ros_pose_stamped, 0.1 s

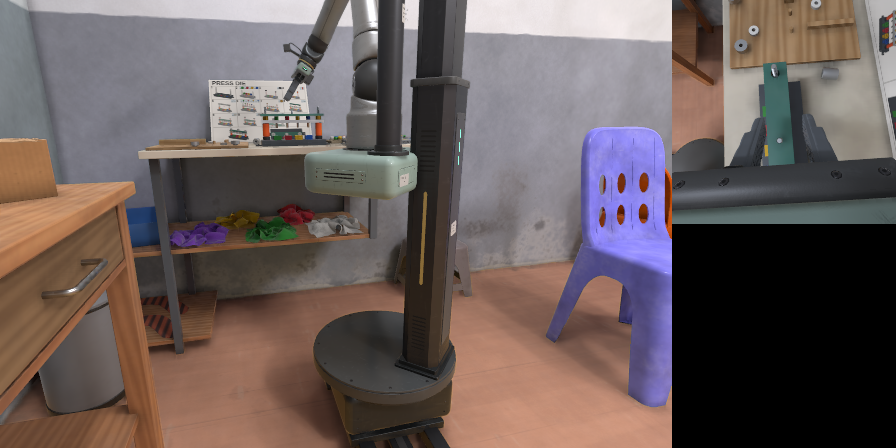R 505 -231 974, 38 38 -84, 71 -71 0, 39. Base. Camera -402 906 876, 51 -82 -26, -85 -52 -1
pose: {position: {x: 0.5053, y: -0.2311, z: 0.9743}, orientation: {x: -0.886, y: -0.369, z: -0.260, w: 0.106}}
gripper: {position: 0.0389}
base: {forward: 0.0000, left: 0.0000, turn_left: 0.000}

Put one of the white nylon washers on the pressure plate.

pose: {position: {x: 0.5473, y: -0.2085, z: 0.9784}, orientation: {x: -0.889, y: -0.370, z: -0.251, w: 0.102}}
gripper: {position: 0.0385}
